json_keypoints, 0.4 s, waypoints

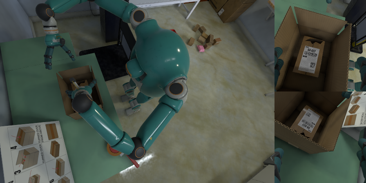R 523 -169 239, 9 64 -76, 81 39 43, 126, tips 0 -75 146, 12 74 147, -12 74 147. L 461 10 246, -1 -61 -79, -98 -14 12, 126, tips 0 75 145, 12 -74 146, -12 -74 146. Base. Camera 416 304 931, -31 -23 -92, -90 39 21
{"right": {"points": [511.5, -246.3, 330.4, 463.4, -198.3, 207.5, 581.9, -140.6, 270.4], "thumb": [0.0, -75.3, 145.9], "index": [11.5, 74.4, 146.8], "middle": [-11.5, 74.3, 146.6]}, "left": {"points": [463.0, 83.7, 341.4, 389.5, 0.6, 255.2, 533.2, 20.4, 237.5], "thumb": [0.0, 75.3, 145.5], "index": [11.5, -74.0, 146.5], "middle": [-11.5, -74.5, 146.3]}, "base": [0.0, 0.0, 0.000]}

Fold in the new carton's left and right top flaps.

{"right": {"points": [511.4, -245.9, 330.9, 463.4, -198.1, 207.8, 581.9, -140.3, 270.8], "thumb": [0.0, -74.6, 146.2], "middle": [-11.5, 73.4, 147.0]}, "left": {"points": [436.7, 175.3, 337.0, 372.1, 68.8, 272.0, 497.9, 123.5, 221.7], "thumb": [0.0, 75.8, 145.8], "index": [11.5, -74.3, 146.0], "middle": [-11.5, -74.2, 146.5]}, "base": [0.0, -0.1, 0.000]}
